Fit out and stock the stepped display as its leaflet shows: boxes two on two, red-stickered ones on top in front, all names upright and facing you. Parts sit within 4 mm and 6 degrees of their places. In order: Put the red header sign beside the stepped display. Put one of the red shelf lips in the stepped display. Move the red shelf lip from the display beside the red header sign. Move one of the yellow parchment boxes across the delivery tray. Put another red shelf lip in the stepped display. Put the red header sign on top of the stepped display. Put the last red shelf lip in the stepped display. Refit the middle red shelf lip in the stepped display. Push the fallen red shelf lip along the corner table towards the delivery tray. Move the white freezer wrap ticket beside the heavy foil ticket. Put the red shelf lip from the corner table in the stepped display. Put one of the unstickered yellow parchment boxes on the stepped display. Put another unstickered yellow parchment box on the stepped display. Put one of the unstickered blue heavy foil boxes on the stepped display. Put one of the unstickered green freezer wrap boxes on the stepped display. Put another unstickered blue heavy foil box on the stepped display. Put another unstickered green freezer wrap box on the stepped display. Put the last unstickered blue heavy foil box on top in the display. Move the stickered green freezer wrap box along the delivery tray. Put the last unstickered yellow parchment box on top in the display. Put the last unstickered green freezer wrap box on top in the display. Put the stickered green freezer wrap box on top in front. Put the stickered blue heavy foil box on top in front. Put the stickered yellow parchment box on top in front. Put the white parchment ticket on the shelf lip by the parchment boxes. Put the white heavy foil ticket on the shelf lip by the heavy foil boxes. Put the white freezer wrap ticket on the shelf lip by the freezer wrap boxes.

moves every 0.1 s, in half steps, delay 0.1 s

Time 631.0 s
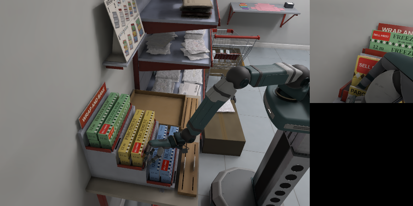C538 R488712405445566449418446519008t518527624i516554626m506545563e587622444

Rt499499500
hold
Rt500501500i500499500
Ri500499500
Ri501500500
R502500500i501500500
R502500498500500500500i499500500
Ri499500500
hold
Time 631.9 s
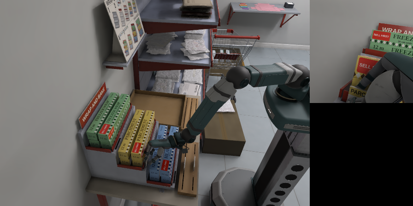C538 R488712405445566449418446519008t517527624i516555627m506545563e587622444

hold
R510478500
R524458499498500498500
R557458499499498492500i500499500
R590478503501498484500
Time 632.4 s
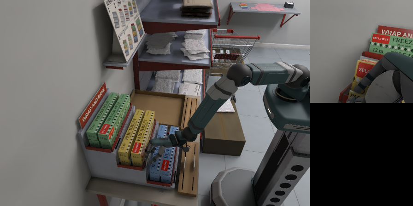C538 R492707405446566449417447519008t517527624i516555626m506545563e589613444

R606498512501498473500t499500500
R609514518504500467500t499499500
R610524522505500462500
R610528524507500460500i500501500
